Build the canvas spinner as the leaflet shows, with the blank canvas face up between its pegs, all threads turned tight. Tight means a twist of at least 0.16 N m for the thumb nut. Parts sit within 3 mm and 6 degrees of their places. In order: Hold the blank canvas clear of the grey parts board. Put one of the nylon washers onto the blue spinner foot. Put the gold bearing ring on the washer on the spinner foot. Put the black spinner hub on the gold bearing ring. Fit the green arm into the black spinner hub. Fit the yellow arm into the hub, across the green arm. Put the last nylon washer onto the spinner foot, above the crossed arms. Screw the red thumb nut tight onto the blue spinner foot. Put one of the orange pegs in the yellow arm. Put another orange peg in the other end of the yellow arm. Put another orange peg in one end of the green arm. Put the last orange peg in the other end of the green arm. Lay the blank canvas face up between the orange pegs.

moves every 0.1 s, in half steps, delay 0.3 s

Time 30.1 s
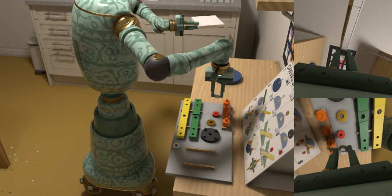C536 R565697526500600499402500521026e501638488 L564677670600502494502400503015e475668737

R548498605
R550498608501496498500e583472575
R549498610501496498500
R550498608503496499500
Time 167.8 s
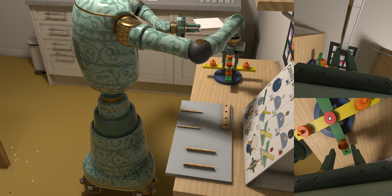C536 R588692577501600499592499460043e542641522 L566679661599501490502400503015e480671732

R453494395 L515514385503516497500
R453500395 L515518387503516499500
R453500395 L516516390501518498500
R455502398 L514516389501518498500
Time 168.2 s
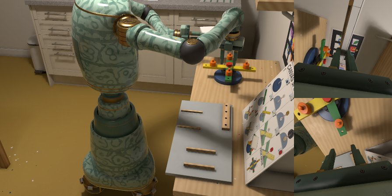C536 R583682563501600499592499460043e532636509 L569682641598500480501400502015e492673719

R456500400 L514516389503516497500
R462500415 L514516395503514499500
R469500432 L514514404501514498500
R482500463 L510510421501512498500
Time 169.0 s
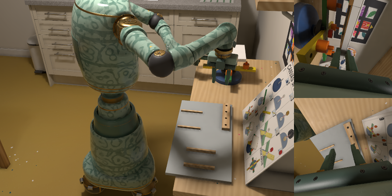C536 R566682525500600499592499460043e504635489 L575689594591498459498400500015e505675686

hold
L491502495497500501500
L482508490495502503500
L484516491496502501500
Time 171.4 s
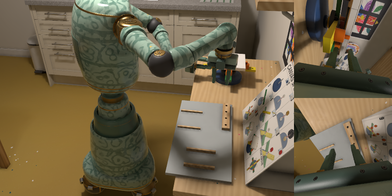C536 R566682525500600499592499460043e504635489 L568696592590497456498400503028e502680685

L451454522e496490532
L465466516e504484522
L483482507
hold
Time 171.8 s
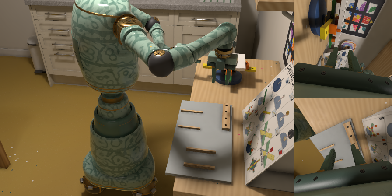C536 R566682525500600499592499460043e504635489 L555689598590498456499400503028e499682694

L500498500
hold
hold
hold
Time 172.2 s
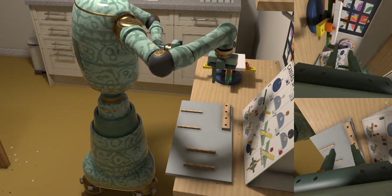C536 R566682525500600499592499460043e504635489 L552686599590498456499400503028e499680697

hold
hold
hold
hold
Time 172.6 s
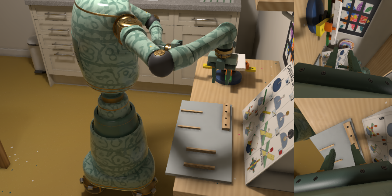C536 R566682525500600499592499460043e504635489 L552686599590498456499400503028e499680697

hold
hold
hold
hold
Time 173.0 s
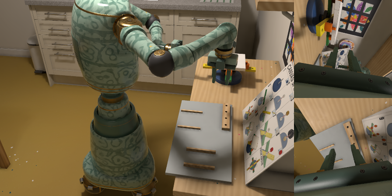C536 R566682525500600499592499460043e504635489 L552686599590498456499400503028e499680697

done
